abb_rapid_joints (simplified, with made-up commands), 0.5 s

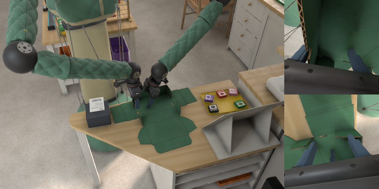R joints 78 18 -121 108 66 -62 15, 550 51 72, -1 0 -100, -99 11 1, 76. L joints 66 47 -115 112 67 -40 -25, 523 127 19, -8 -37 -92, 99 -11 -4, 84. Torso joints 819. Camera 1491 -292 1068, -67 28 -69, 42 91 -5
T_ROB_R: MoveAbsJ [78.2,18.5,-121.1,108.2,66.0,-61.5,15.5], v10, fine, tool0;
T_ROB_R: g_MoveTo 76.3;
T_ROB_L: MoveAbsJ [65.7,46.6,-114.5,112.3,67.2,-40.4,-25.3], v10, fine, tool0;
T_ROB_L: g_MoveTo 83.9;
Set_torso [819.3];

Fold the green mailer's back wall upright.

T_ROB_R: MoveAbsJ [81.4,19.4,-120.0,105.8,70.7,-61.2,10.3], v150, fine, tool0;
T_ROB_R: g_MoveTo 76.1;
T_ROB_L: MoveAbsJ [65.6,46.3,-114.7,111.6,68.0,-40.3,-25.9], v10, fine, tool0;
T_ROB_L: g_MoveTo 84.7;
Set_torso [817.6];
